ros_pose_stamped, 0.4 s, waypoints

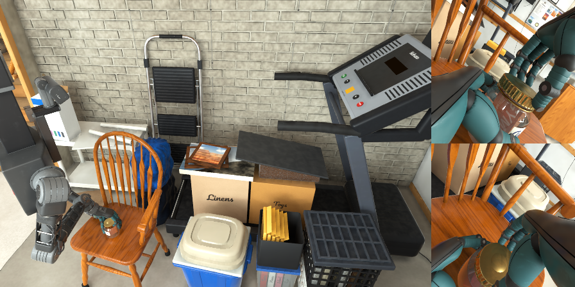R 241 -4 568, 0 -1 -100, 85 -53 1, 60, tips 8 3 124, 24 78 125, 4 77 125, -13 72 122. L 232 -1 507, -24 -92 -31, -94 30 -15, 72, tips 15 -6 124, 21 -94 125, 4 -92 125, -13 -91 122. Base. Camera 40 -1327 1931, 49 66 -57, 79 -61 -2
right_pose: {position: {x: 0.2406, y: -0.0040, z: 0.5683}, orientation: {x: 0.874, y: 0.486, z: -0.001, w: 0.005}}
right_gripper: {position: 0.0598}
right_thumb: {thumb_x: 0.0078, thumb_y: 0.0027, thumb_z: 0.1238}
right_index: {index_x: 0.0239, index_y: 0.0776, index_z: 0.1255}
right_middle: {middle_x: 0.0040, middle_y: 0.0775, middle_z: 0.1246}
right_ring: {ring_x: -0.0125, ring_y: 0.0716, ring_z: 0.1219}
left_pose: {position: {x: 0.2319, y: -0.0013, z: 0.5066}, orientation: {x: 0.440, y: -0.679, z: 0.396, w: 0.435}}
left_gripper: {position: 0.0721}
left_thumb: {thumb_x: 0.0147, thumb_y: -0.0062, thumb_z: 0.1239}
left_index: {index_x: 0.0214, index_y: -0.0944, index_z: 0.1253}
left_middle: {middle_x: 0.0038, middle_y: -0.0921, middle_z: 0.1254}
left_ring: {ring_x: -0.0126, ring_y: -0.0906, ring_z: 0.1217}
base: {forward: 0.0000, left: 0.0000, turn_left: 0.000}

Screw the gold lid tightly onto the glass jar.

right_pose: {position: {x: 0.2404, y: -0.0047, z: 0.5640}, orientation: {x: 0.881, y: 0.472, z: -0.002, w: 0.007}}
right_gripper: {position: 0.0932}
right_thumb: {thumb_x: 0.0135, thumb_y: -0.0146, thumb_z: 0.1218}
right_index: {index_x: 0.0221, index_y: 0.1005, index_z: 0.1255}
right_middle: {middle_x: 0.0039, middle_y: 0.1009, middle_z: 0.1256}
right_ring: {ring_x: -0.0126, ring_y: 0.0960, ring_z: 0.1233}
left_pose: {position: {x: 0.2334, y: 0.0018, z: 0.5061}, orientation: {x: 0.446, y: -0.675, z: 0.405, w: 0.426}}
left_gripper: {position: 0.0960}
left_thumb: {thumb_x: 0.0150, thumb_y: 0.0184, thumb_z: 0.1209}
left_index: {index_x: 0.0214, index_y: -0.1056, index_z: 0.1251}
left_middle: {middle_x: 0.0037, middle_y: -0.1079, middle_z: 0.1255}
left_ring: {ring_x: -0.0126, ring_y: -0.1062, ring_z: 0.1218}
base: {forward: -0.0002, left: 0.0002, turn_left: 0.000}
